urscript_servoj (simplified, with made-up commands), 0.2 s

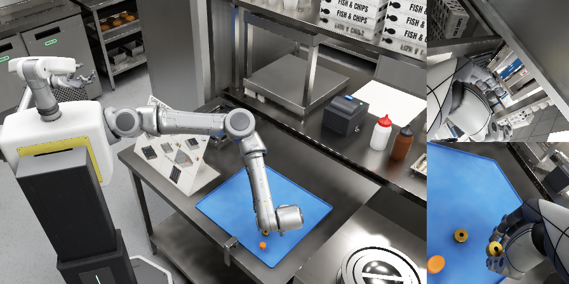R joints -43 86 -107 82 95 94 16, -255 -708 944, -1 -1 -100, 92 -39 0, 19, tips 16 34 134, 26 69 135, 7 68 135, -11 45 63. L joints 47 17 -13 79 111 -69 118, 700 -57 1210, -7 -78 63, 2 63 78, 50, tips 13 -17 134, 26 -84 135, 7 -84 135, -11 -44 71. Torso joints 823. Base. Camera -1048 -313 2113, 75 -15 -65, -23 -97 -5
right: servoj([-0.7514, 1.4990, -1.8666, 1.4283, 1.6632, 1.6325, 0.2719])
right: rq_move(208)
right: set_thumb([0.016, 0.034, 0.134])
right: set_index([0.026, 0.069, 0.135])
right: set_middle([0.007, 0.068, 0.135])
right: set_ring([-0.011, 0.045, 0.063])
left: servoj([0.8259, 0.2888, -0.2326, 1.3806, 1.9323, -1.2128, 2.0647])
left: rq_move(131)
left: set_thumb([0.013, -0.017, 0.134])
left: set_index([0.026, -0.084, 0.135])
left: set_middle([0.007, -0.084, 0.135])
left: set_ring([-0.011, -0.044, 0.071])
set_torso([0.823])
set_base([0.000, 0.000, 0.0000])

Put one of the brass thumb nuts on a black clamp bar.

right: servoj([-0.7428, 1.5510, -1.8691, 1.3312, 1.5678, 1.6520, 0.2942])
right: rq_move(245)
right: set_thumb([0.018, 0.054, 0.127])
right: set_index([0.024, 0.057, 0.131])
right: set_middle([0.007, 0.061, 0.132])
right: set_ring([-0.011, 0.045, 0.061])
left: servoj([0.8261, 0.2886, -0.2336, 1.3822, 1.9313, -1.2119, 2.0660])
left: set_thumb([0.013, -0.018, 0.134])
left: set_index([0.026, -0.085, 0.135])
left: set_middle([0.007, -0.085, 0.135])
set_base([0.000, 0.000, 0.0001])
